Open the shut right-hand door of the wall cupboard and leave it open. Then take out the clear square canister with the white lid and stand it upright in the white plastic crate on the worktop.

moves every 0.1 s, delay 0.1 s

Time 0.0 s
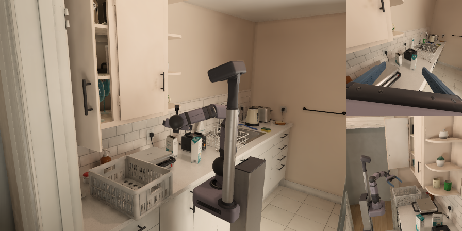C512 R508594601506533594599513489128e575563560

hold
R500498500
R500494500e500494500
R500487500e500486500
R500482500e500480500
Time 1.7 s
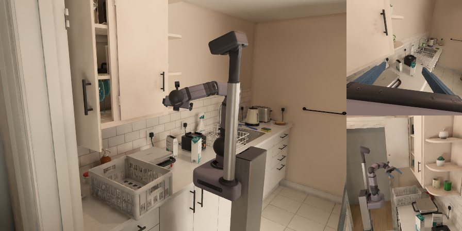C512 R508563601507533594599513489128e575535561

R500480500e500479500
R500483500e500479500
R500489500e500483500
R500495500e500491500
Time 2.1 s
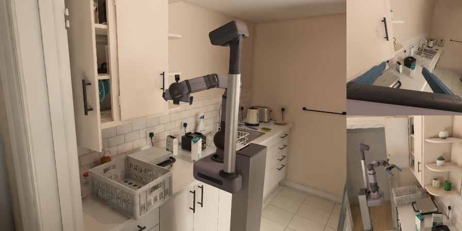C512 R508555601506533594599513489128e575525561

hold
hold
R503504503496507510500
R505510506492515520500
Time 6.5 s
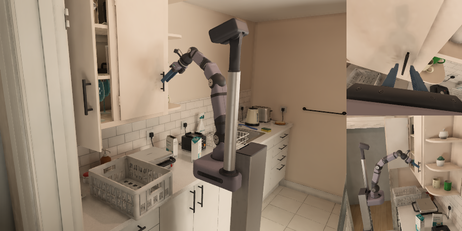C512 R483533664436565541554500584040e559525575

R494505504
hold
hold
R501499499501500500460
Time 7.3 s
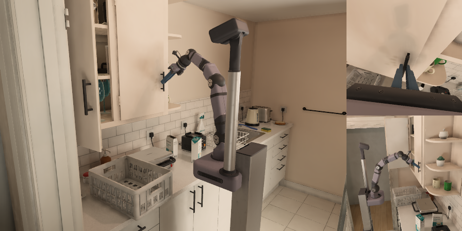C512 R481535665436564541554500584011e558526576

hold
hold
R504501495501498499500
R509501489501497498500
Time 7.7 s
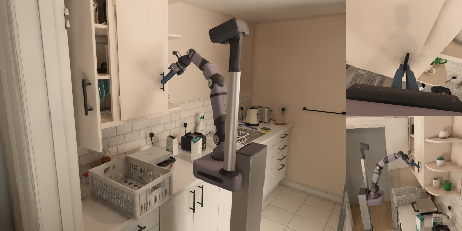C512 R481535665435564541554501584011e558526576

R514501482501495497500
R520501474500494496500
R523501467500493495500
R522502464500491495500
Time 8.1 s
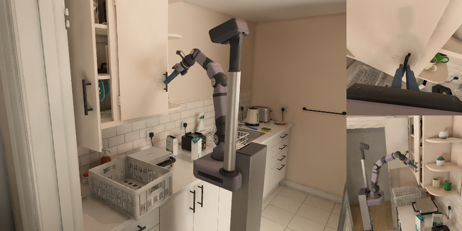C512 R486535659434565537550501587012e561524570

R520502462499490495500
R518503459499490494500
R515503460500491494500
R511503463500491495500
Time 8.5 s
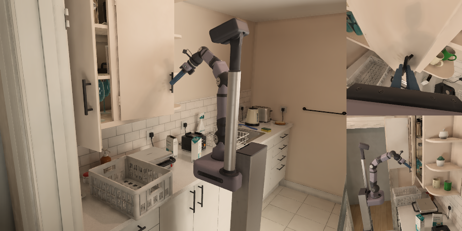C512 R496534644432568528538501592013e566523560

R507503470500493495500
R504503478501494496512
R501503488
R499502496501499498500
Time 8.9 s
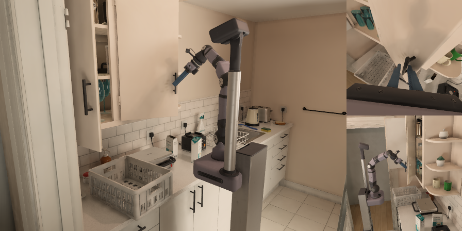C512 R501535630433571520528500596025e569523553

hold
R502499500500499500500
R507497498501496502500
R513496497501492504500
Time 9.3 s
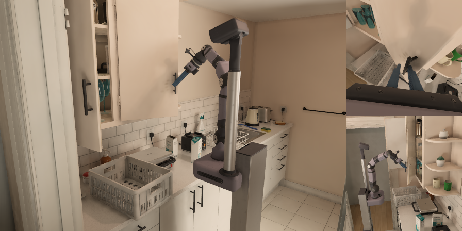C512 R501535630433572519527499596025e569523553

R521497500501488507500
R527501505501486508500
R530509512501487508500
R528516518501488507500
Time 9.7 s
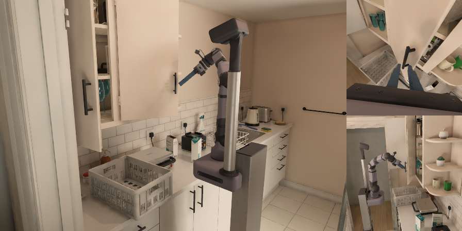C512 R511534631423563508510499600025e567523555

R517517526500489507500
R505514534499489506500
R494511539499490505500
R486508538499492505500
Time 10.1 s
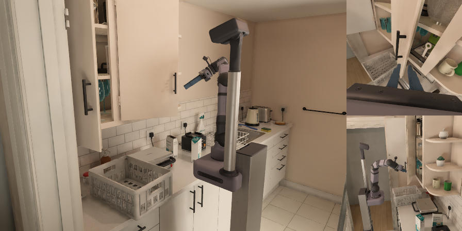C512 R517541643417555494493499600025e569524571

R477507528499491506500
R470508516500490507500
R464509501499491507500
R462507488499492507540
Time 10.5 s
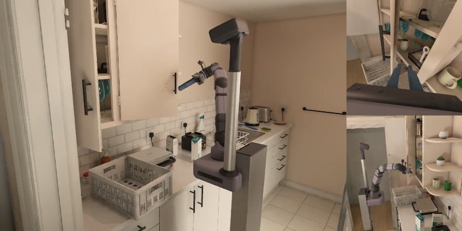C512 R506545653414547481478499598025e568531592

R469500479499493507540
R478493474499494506540
R485488470499496505540
R489486470499498504540
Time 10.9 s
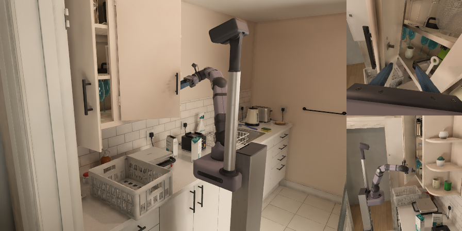C512 R494544645412539472469499595093e564530590

R481484461498499503523
R471487456498500501500
R471491456499499501500
R475491460
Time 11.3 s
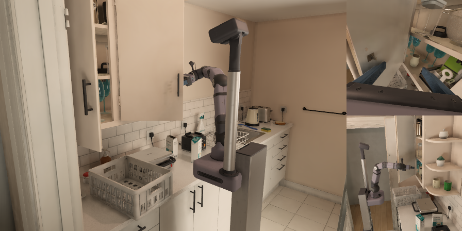C512 R486538628411533468466499594128e564525578

R474491463499500502500
R469490464499500502500
R463490467499499502500
R460489472499499502500
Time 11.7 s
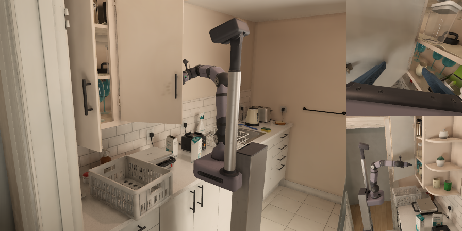C512 R474534612411530467466499594128e565523565

R459489477499499503500
R459488479499500503500
R461488476499502503500
R463487472500505503500
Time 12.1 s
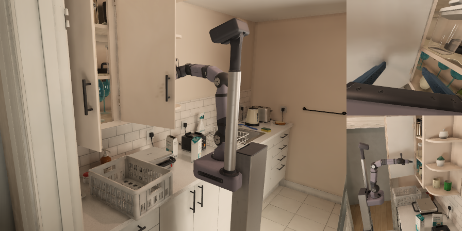C512 R456529601410527466464500593128e564523563

R467485470499508503500
R472484471499509503500
R478484475499509503500
R483485481499508503500
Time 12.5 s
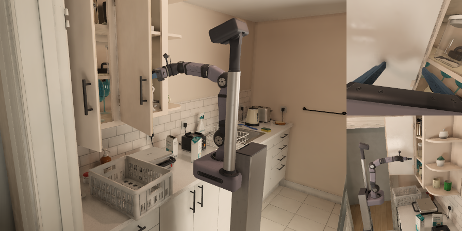C512 R444524589406523474473499596128e567523557

R485487485499508503500
R484488487499507503500
R486488489499506503500
R489491492500505502500
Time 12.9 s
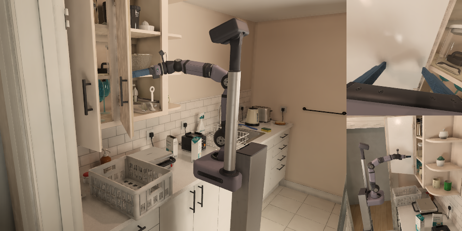C512 R436518581403519486486499599128e571523555

R494495495
hold
R500500501
hold
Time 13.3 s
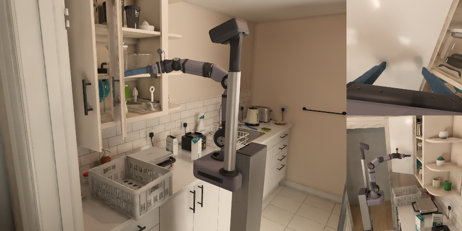C512 R434516579402518490489499599128e571523556

hold
hold
R500501500
hold
R500501500
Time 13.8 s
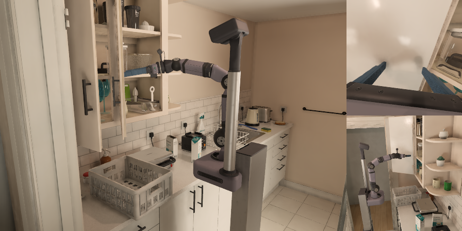C512 R434516579402518490489499599128e571523556

hold
hold
hold
R499496513500503501500
R499491528500506503500
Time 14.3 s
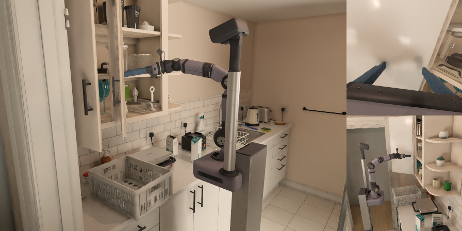C512 R434516580402518490490499599128e571523556

R499487540500509504500
R499484547500511505500
R499483550500512505500
R499484551500512505500
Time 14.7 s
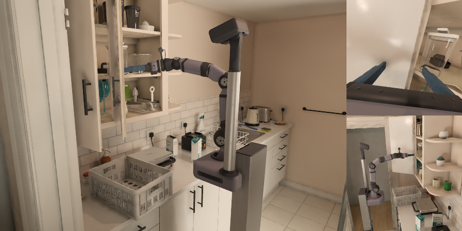C512 R433510598401512504504498600128e568523557

R499483550501512505500
R499483549501512505500
R499486542501511505500
R500490532500508504500
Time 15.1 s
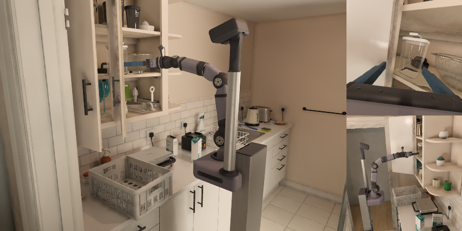C512 R432503620402505521521498598128e562523561

R500494516500505502500
R501497505
hold
hold
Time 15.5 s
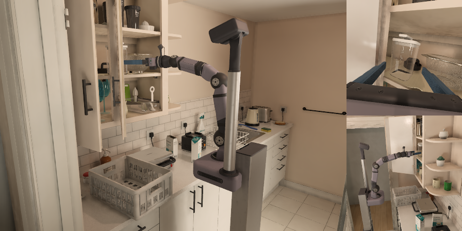C512 R432501627404502527527499596128e560523563

R494498502500499501500
R488496504500499502500
R483496506
R480496505500500502500
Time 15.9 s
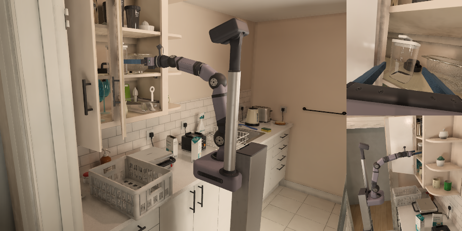C512 R430500627404501526526499596128e557524565

R479497505
R479498506
R479499506
R480500506
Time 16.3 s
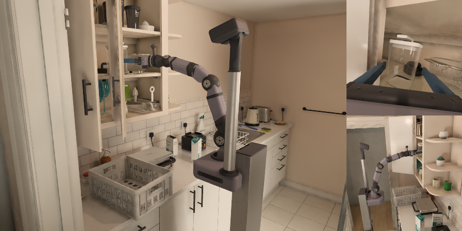C512 R420499630404500527527500596128e549526570

R483499506
R486499506
R488499505
R489499504
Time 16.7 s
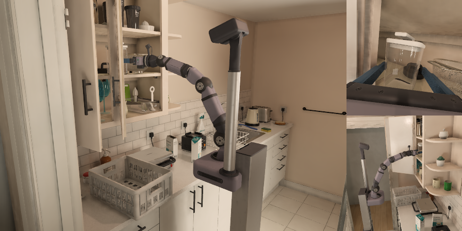C512 R413499633404500526526500596128e541530575

R488500504
R488500504
R490500503
R493500503
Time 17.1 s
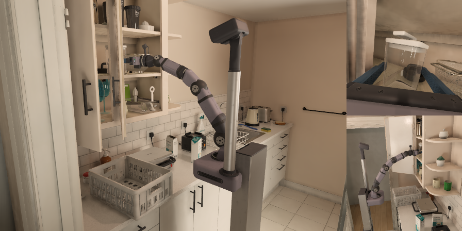C512 R408499634404500526526500596128e535533579

hold
hold
hold
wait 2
R499499501
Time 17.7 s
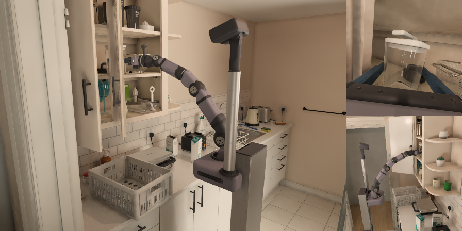C512 R406499634404500526526500596128e533535580

hold
hold
hold
hold
hold
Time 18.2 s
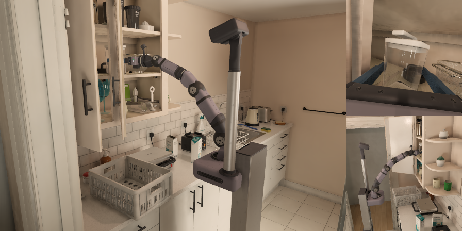C512 R406499635404500527527500596128e532536580

hold
R500503500
R499506500
R496507500
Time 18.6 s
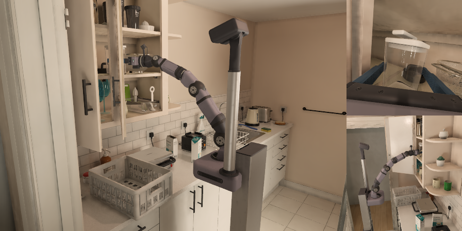C512 R406499635404499527527500596128e532535580

R494505501
R495503501
hold
hold
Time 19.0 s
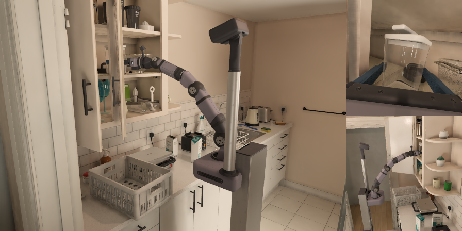C512 R404501635404500527527500596128e532536580

R500500499500500500460
R500500499500500500460
R500500500500499500490
R500500500500499500490
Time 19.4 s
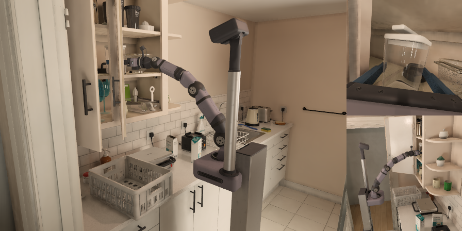C512 R404501635404500526526500596127e532536580

R500500500500500500490
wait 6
R500500499
hold
hold
R502496498
R506493497
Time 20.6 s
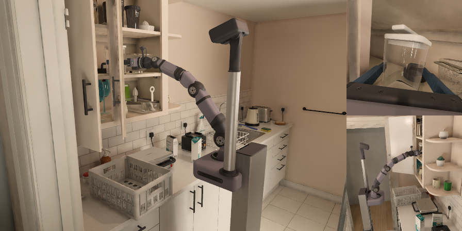C512 R405501635403500526526500597127e532536580

R515490494
R523491492
R530494489
R532497487
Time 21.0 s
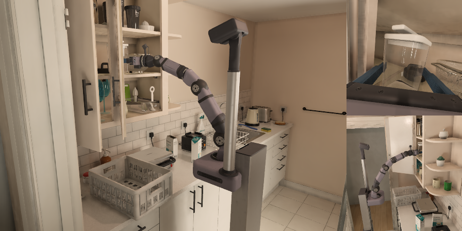C512 R410498633403499526526500597127e537532577

R536498485500499499500
R541498486500498499500
R547498486500496500500
R551499486500494499500
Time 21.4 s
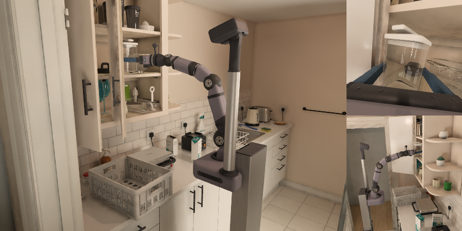C512 R426497627403499525525500597127e554525568

R552501486500493499500
R550506486500492499500
R543519488500491499500
R535533490500489498500
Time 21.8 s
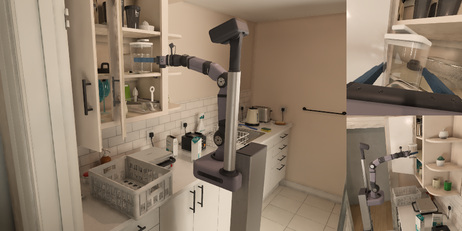C512 R449497621401499515515500599127e568523557

R526544494499489499500
R519550496499489499500
R517552497500488499500
R517552497500488499500
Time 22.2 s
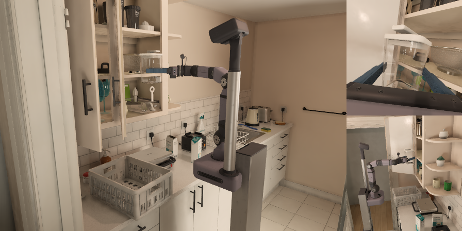C512 R462515618400499499499500600127e570523552

R518552497499488499500
R518552496499488499500
R518552496500488499500
R517552497500489499500
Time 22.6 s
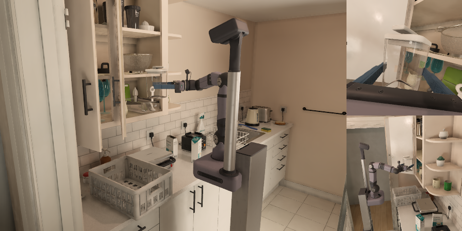C512 R470537617402499482482500598127e567523559

R516553497499490498500
R515553497499490499500
R514553497500491499500
R513553498500492499500
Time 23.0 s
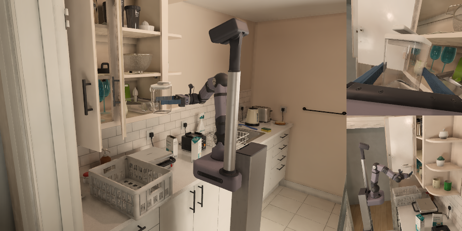C512 R477560616405499468468500595127e563524573

R512553498499493499500
R511553498499494499500
R509553498500495499500
R508553499500495500500
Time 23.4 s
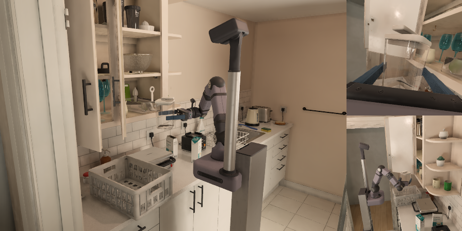C512 R483583615409500458458500591127e560531590

R508553499500495500500
R508553499500496499500
R508552499500496499500
R508552499500496499500
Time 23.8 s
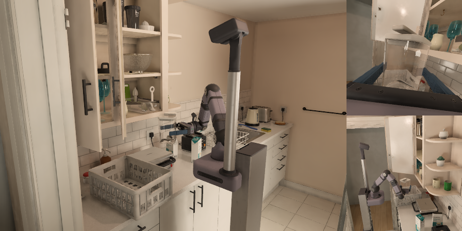C512 R486604614412499452452500588127e557543608

R508553499500496499500
R508553499500496499500
R508552499500496500500
R508552499500496500500
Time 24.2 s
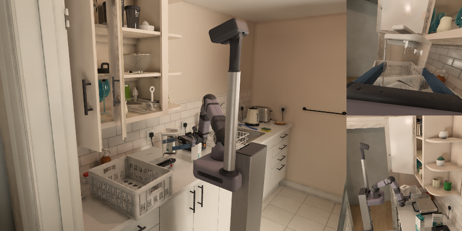C512 R490631614416500446446500584127e556560622

R508553499500496499500
R507551499501496499500
R506544499501497499500
R505533499500498499500
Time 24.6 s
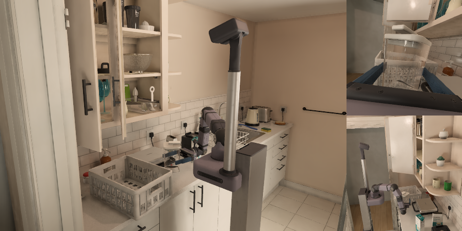C512 R494654613420499440440500580127e556582630

R503518500
hold
hold
hold
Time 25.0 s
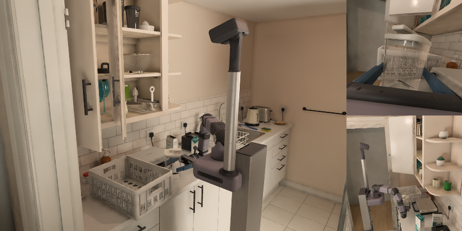C512 R495663613421500438438500579127e556591631

R500507500
R500516500
R500523500500500501500
R500526500
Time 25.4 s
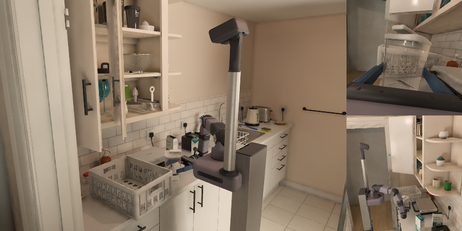C512 R495666613421500438438500579127e556594631

R500521500
R500514500
R500509500
R500507500
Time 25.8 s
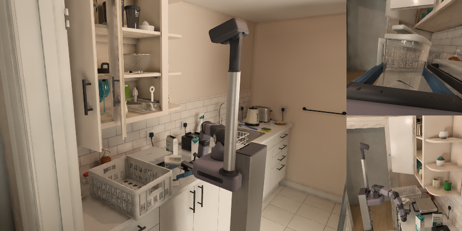C512 R495675613421499438438500579127e556604631

hold
R500505500501500499510
hold
hold
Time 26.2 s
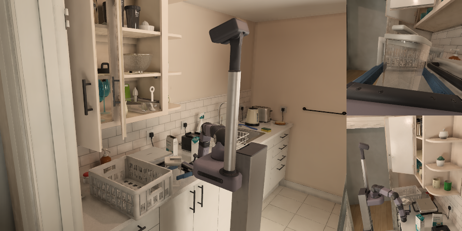C512 R495678613421500438438500579128e556605631

R501501502500503500500
R502502503500506500500
R504502505500509500500
R505501507500512500500
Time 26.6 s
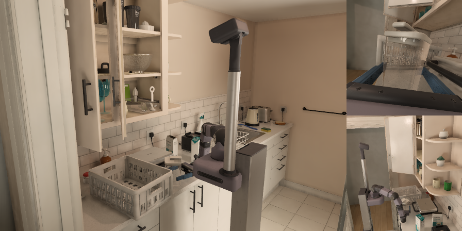C512 R495679614419500442442500581128e557606631

R506501506500513500500
R506500505500513500500
R503500503500508500500
R501500501
